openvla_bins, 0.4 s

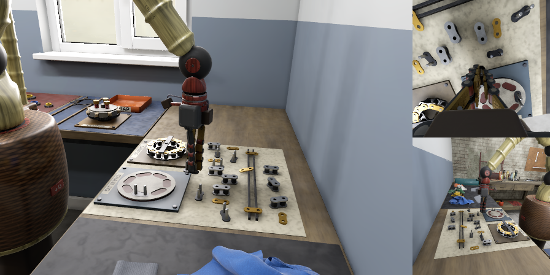R -36 75 863, -3 93 37, -34 34 -88, 6. Base. Camera 1261, 4 -93 -37

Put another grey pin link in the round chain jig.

44 132 102 130 197 160 0 128 128 128
